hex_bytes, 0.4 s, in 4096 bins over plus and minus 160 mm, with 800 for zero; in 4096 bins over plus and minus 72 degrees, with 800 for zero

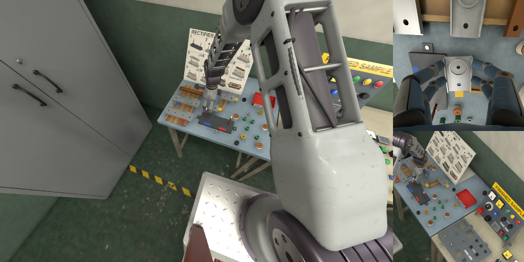R 76 633 523, 0 100 0, 28 0 96, 50, tips 18 -33 146, 18 33 146, -18 33 146, -18 -33 146. Camera 1501, 0 88 48, 100 0 0

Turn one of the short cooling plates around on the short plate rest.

6EF8865B77F87FF58EB7A800800800800800800800800800800800800
